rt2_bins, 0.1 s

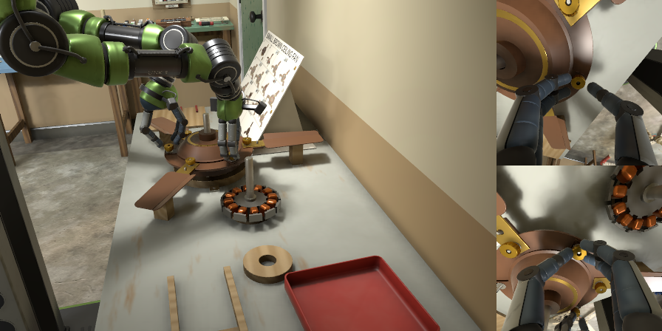R 476 -64 87, -2 -6 -100, -43 -90 6, 11, tips 0 -17 144, 12 10 145, -12 12 146. L 329 33 101, 5 2 -100, -97 -25 -5, 23, tips 0 21 145, 12 -20 147, -12 -20 146. Base. Camera 312 -995 526, 19 87 -45, 97 -23 -4

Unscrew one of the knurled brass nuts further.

0 128 128 128 128 128 173 255 128 128 128 128 128 128 128 128 128 128 128 126 128 128 128 221 128 126 128 128 130 128 128 130 128 128 128 128
